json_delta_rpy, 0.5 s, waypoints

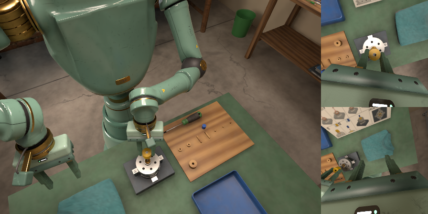R 438 -275 295, 30 -3 -95, -9 -100 0, 59. L 427 -38 174, 27 -14 -95, -47 -88 0, 32. Base. Camera 683 -125 820, -50 27 -82, 48 88 0

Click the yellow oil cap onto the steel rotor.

{"right": {"position": {"x": 0.0, "y": 0.2, "z": 0.0}}, "left": {"position": {"x": 6.6, "y": -3.8, "z": -23.6}, "rotation": {"roll": -0.1, "pitch": -0.5, "yaw": -0.1}, "grip": 0.00}}
